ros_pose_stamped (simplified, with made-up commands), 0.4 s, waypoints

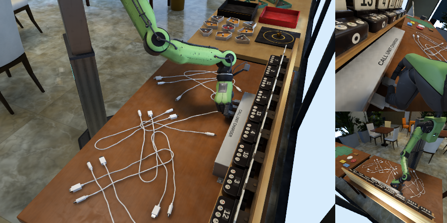R 378 -597 826, 21 -19 -96, -73 -69 -2, 5, tips 16 32 106, 18 61 109, 7 45 63, -10 43 55. Base. Camera -175 -1244 1536, 30 70 -65, 92 -39 1
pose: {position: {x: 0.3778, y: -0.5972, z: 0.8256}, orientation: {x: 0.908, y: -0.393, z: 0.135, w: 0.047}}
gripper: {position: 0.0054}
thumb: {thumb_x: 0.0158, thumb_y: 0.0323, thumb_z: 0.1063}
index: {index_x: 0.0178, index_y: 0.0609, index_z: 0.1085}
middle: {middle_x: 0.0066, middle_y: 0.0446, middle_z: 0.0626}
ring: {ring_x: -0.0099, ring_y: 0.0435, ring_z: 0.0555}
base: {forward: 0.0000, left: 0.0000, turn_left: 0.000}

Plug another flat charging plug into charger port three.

pose: {position: {x: 0.3850, y: -0.6021, z: 0.8249}, orientation: {x: 0.910, y: -0.390, z: 0.135, w: 0.041}}
gripper: {position: 0.0000}
thumb: {thumb_x: 0.0189, thumb_y: 0.0481, thumb_z: 0.0983}
index: {index_x: 0.0219, index_y: 0.0437, index_z: 0.0974}
middle: {middle_x: 0.0066, middle_y: 0.0447, middle_z: 0.0626}
base: {forward: 0.0002, left: 0.0000, turn_left: 0.000}
